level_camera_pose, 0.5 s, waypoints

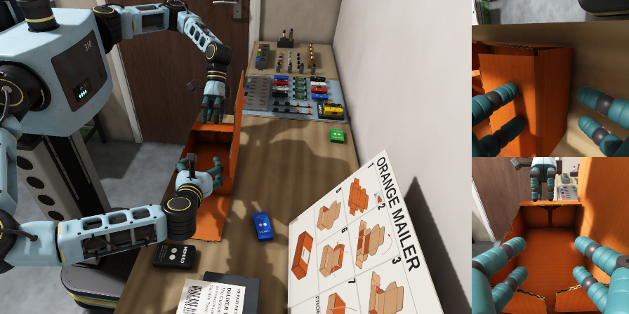R -86 543 583, 12 26 96, 99 0 -12, 49, tips 18 -33 131, 19 33 131, -19 33 131, -19 -33 131. L -77 569 808, -10 79 -61, 7 62 78, 52, tips 19 31 115, 19 -37 120, -19 -34 117, -19 37 121. Base. Camera 634, 0 66 75, 100 0 0
R479636396512526596599500488049t500500500i500500500m500500500r500500500 L481642452490579439507562578052t500500500i500500500m500500500r500500500 B500500500

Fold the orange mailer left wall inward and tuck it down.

R479636396511526596599500488049r500502499 L480647444491588453508548588035t500493494i500510491m500502498r500490491
